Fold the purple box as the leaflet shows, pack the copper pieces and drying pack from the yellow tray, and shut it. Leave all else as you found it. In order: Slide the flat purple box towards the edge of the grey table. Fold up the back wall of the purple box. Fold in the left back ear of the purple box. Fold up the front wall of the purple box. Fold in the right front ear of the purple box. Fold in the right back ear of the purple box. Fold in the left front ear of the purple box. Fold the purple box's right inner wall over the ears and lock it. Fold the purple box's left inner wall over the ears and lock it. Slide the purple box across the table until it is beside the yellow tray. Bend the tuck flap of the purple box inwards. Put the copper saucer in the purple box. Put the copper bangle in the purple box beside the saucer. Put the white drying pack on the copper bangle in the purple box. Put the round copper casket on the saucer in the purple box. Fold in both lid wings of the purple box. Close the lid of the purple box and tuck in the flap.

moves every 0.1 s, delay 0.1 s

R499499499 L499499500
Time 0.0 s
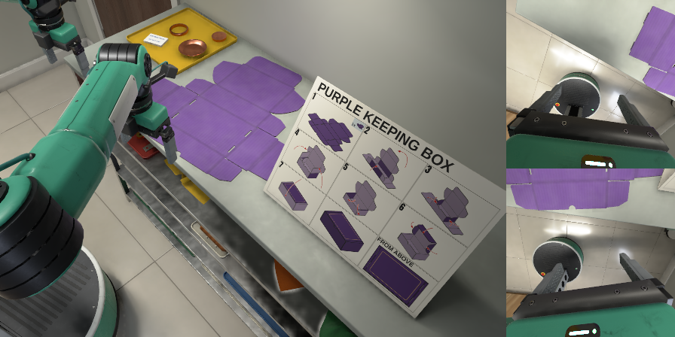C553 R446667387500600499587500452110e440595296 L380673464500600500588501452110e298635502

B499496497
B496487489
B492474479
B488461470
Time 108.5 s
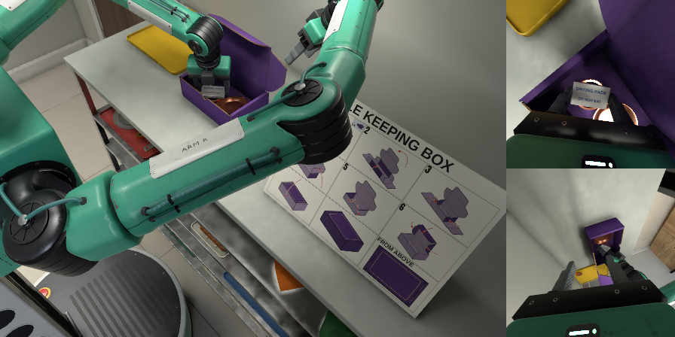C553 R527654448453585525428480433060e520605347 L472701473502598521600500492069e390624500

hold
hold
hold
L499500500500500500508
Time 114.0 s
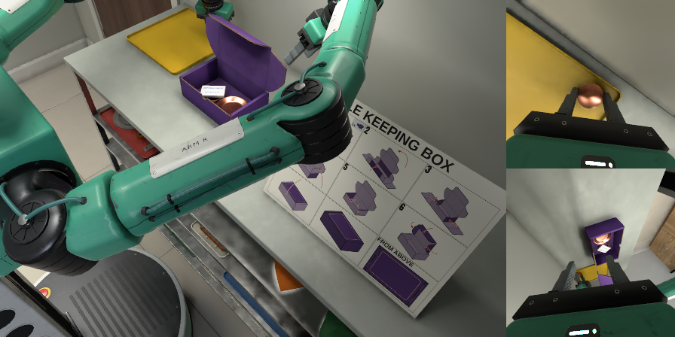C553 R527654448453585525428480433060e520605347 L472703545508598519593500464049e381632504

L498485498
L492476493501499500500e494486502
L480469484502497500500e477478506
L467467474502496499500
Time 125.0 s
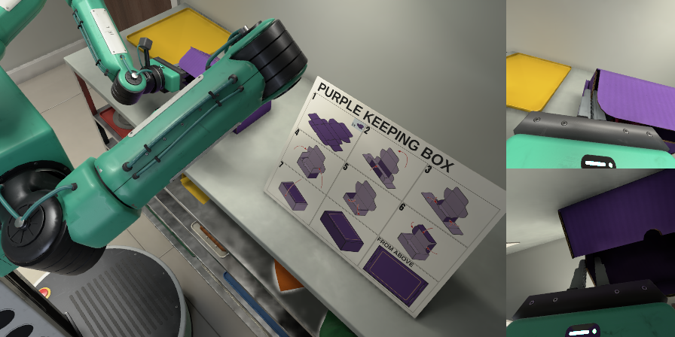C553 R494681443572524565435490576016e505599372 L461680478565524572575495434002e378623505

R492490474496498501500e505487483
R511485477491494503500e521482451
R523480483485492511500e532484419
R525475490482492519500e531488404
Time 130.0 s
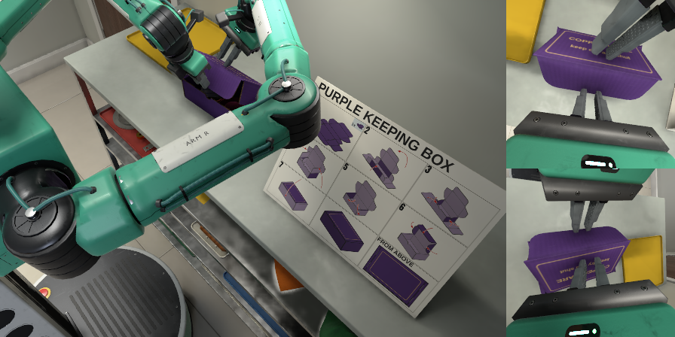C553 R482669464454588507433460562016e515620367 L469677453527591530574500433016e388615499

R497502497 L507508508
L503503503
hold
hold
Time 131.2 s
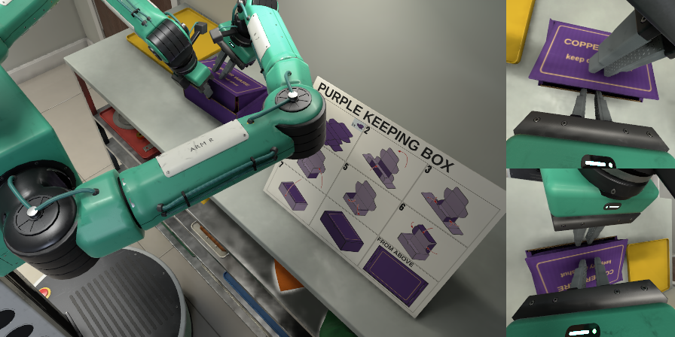C553 R478677460454588508433460562016e517623364 L469684454528591529573499432016e388619500

R496520495 L466485495
R497517497 L463484506
R498510497 L464483516
R500500497501500499500 L467483520500500501500
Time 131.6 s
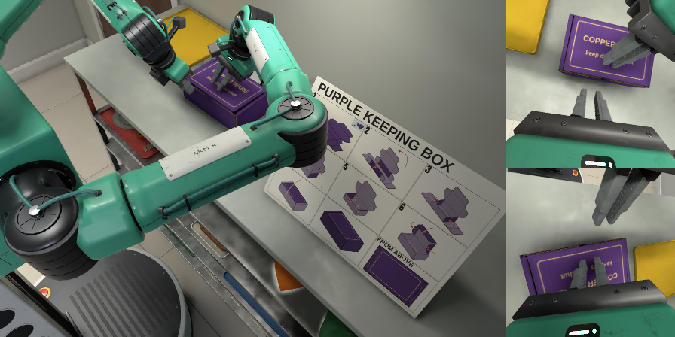C553 R476685459454588508433459562016e518627363 L456679452529591530573499432016e379616503

R507485493502501498500 L471482522e458492509
R514475490503502497500 L475484520
R511480492 L485490512
hold
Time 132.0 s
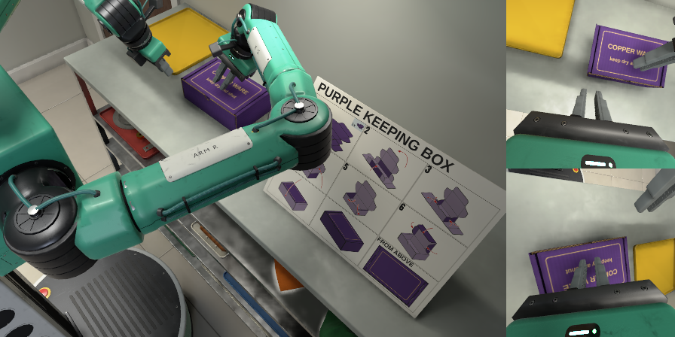C553 R479680456456589511433460562016e520624359 L443672461528591529573499432016e360613507

R500499500500500500500
hold
hold
hold
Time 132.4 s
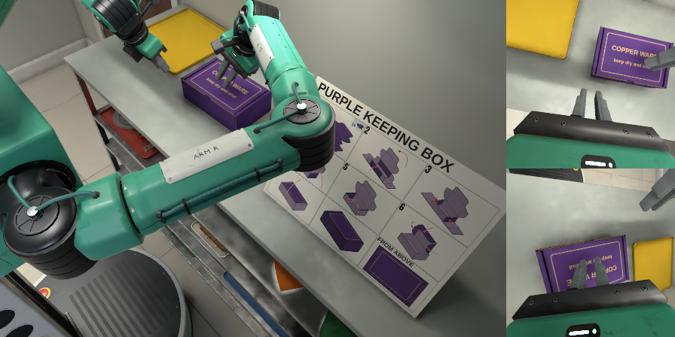C553 R481679456457589511433460562016e520624358 L442671463528591529573500432016e358613508

R499498498
L500499499
hold
hold
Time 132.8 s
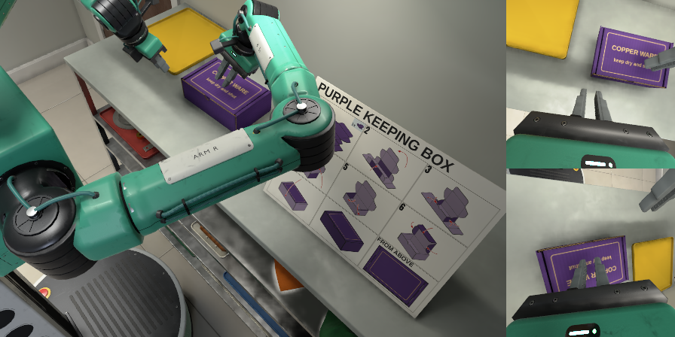C553 R480678456457589511433460562016e520623358 L442671463528591530573500432016e359613508

R513485483501502494540 L490490508499500502540
R528470466502504487540e508468464 L481481517497500503540
R534461458503504485540 L477476520495500504540
R533463459502504485524 L477477519495501504519
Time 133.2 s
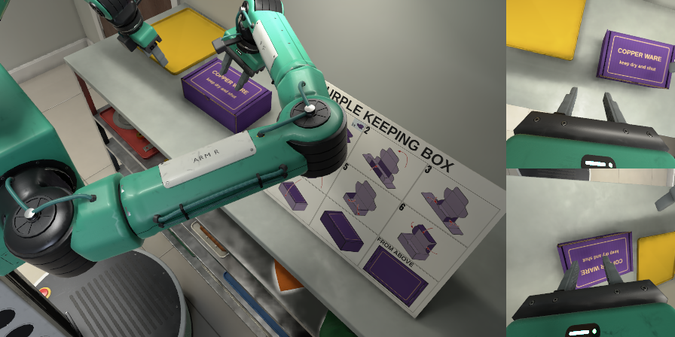C553 R487672449466593514431465564046e522617349 L439667467526593527573500432051e352612508

R535464460502504485500 L479479521496501505500
R533467463502504486500 L481480520496500504500
R520479476501503492500 L487487511497500503500
R506492491500501497500
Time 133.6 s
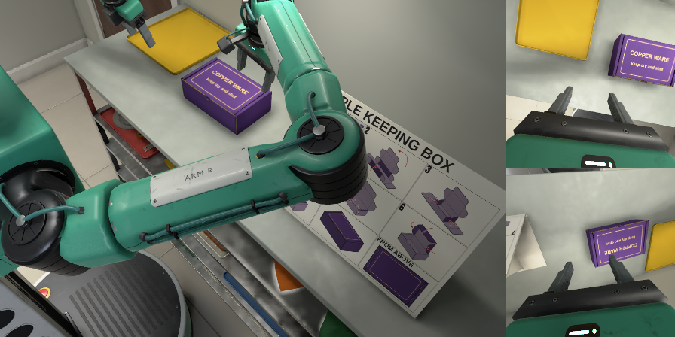C553 R502656431489597520429478567070e524605330 L429657476520596520573499431070e337612508

hold
hold
hold
hold
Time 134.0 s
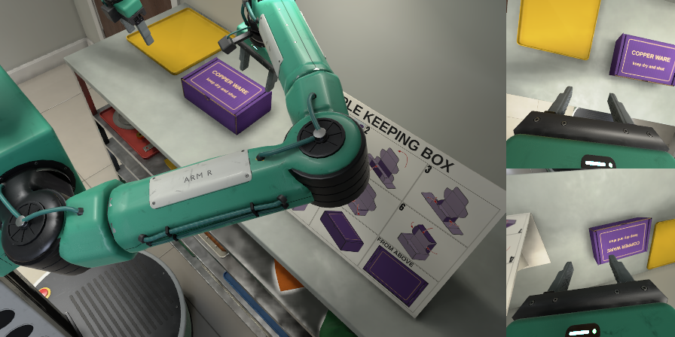C553 R503655430490598520429479567070e524604328 L428657476519596519573500431070e336612508

hold
hold
hold
hold
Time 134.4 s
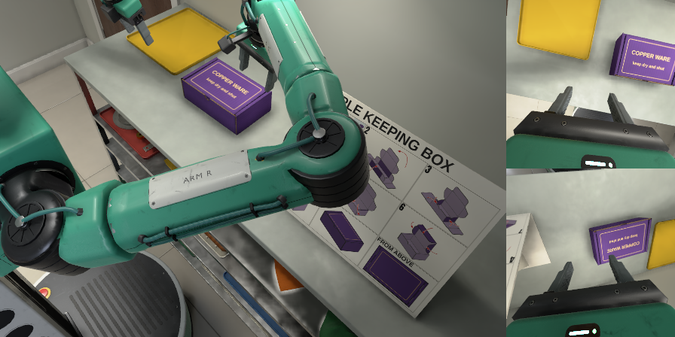C553 R503655430490598520429479567070e524604328 L428657476519596520573500431070e336612508

hold
hold
hold
hold
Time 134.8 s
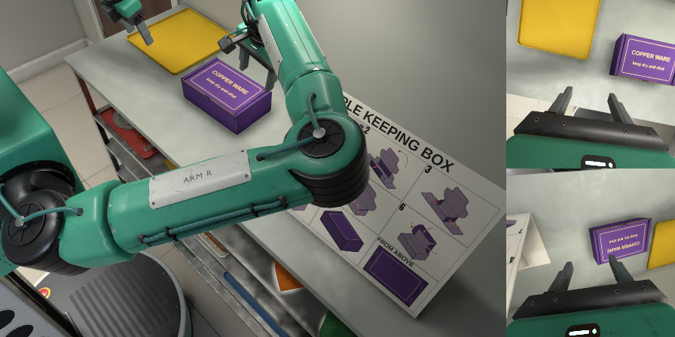C553 R503655430490598520429479567070e524604328 L428657476519596520573500431070e336612508

done
